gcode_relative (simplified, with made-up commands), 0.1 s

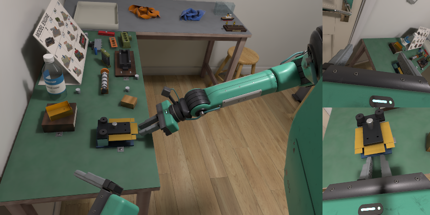R 443 -371 758, 76 31 -57, 37 -93 -1, 20. L 470 27 985, 86 -31 -40, -17 -92 35, 110. Base. Camera 318 155 1379, 10 -72 -69, -97 -23 10

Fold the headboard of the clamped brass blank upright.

T1 G91 G1 X2.0 Y0.9 Z1.6 A-0.2 B-0.1 C0.0 S19.5
